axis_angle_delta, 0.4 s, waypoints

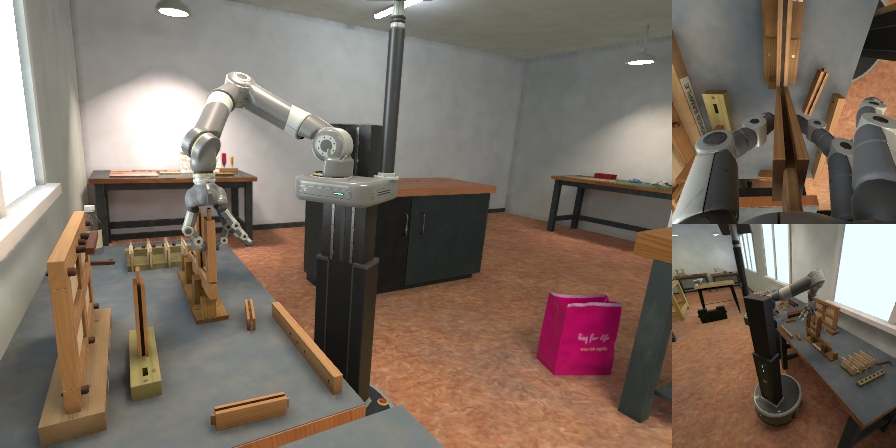R 471 -156 243, -1 8 -100, -85 53 5, 16, tips 0 -21 175, 30 103 173, 0 18 177, -30 106 172. Base. Camera 1246 694 567, -85 -48 -22, -50 87 5

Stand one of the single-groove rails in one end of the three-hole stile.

position: 0.0 0.0 -1.7; rotation: 0.46 0.82 0.34 0.1; gripper: 0.1; thumb: 0.0 1.9 -0.9; index: 0.0 0.5 -0.4; middle: 0.0 -3.1 -1.5; ring: 0.0 0.2 -0.1
base: 0.0 0.0 0.0
